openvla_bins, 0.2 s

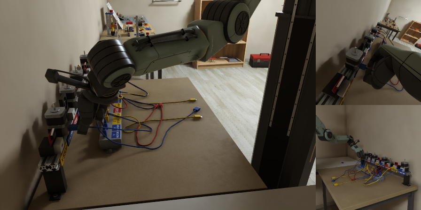R -196 61 648, -33 86 40, -15 -46 88, 0, tips 23 43 128, 25 70 129, 8 53 83, -13 48 76. Base. Camera 434, -1 -90 -43

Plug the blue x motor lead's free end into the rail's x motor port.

130 125 127 128 128 128 26 128 127 128 128 130 128 128 128 130 128 129 129 128 128 128
